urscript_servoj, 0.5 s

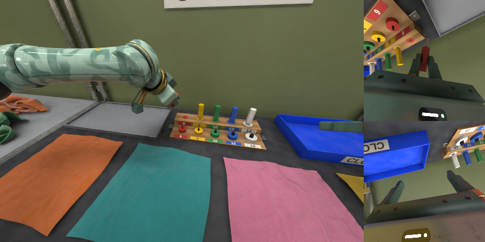R joints 137 73 -96 120 -116 59 -161, 645 -274 130, 74 34 -58, -37 93 8, 110. L joints 145 50 -104 118 93 -82 59, 660 201 119, 72 -6 -69, 44 81 39, 20. Torso joints 76. Base. Head 20 36. Camera 287 30 316, 76 28 -58, 34 -94 0
servoj([2.3952, 1.2821, -1.6687, 2.0859, -2.0201, 1.0300, -2.8185]) # right
rq_move(0) # right
servoj([2.5273, 0.8734, -1.8129, 2.0523, 1.6156, -1.4307, 1.0357]) # left
rq_move(209) # left
set_torso([0.076])
set_base([0.000, 0.000, 0.0000])
set_head([0.3507, 0.6221])

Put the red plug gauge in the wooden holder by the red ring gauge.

servoj([2.3912, 1.2820, -1.6708, 2.0858, -2.0216, 1.0257, -2.8166]) # right
servoj([2.5200, 0.7851, -1.8342, 2.0030, 1.5701, -1.4179, 1.4704]) # left
rq_move(255) # left
set_torso([0.077])
